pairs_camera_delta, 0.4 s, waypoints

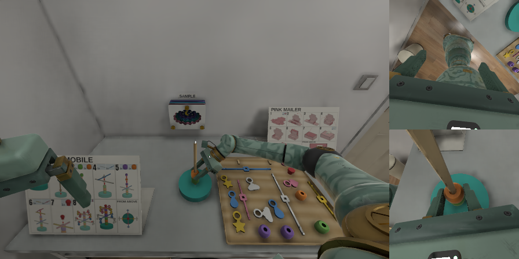R 3 200 623, -72 67 19, -30 -54 79, 38. L -233 127 199, 0 83 56, 89 -26 38, 110. Base. Head -27 34. Camera 616, 0 -82 -57

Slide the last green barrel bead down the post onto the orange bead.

R: position x=+5 y=-1 z=+1 rotation rx=-0.4 ry=+0.0 rz=+0.4 grip=+12 | L: position x=+0 y=+0 z=+0 rotation rx=+0.2 ry=+0.0 rz=+0.0 | base forward=+0 left=+0 turn_left=+0.0 | head pan=+0.3 tilt=+0.4
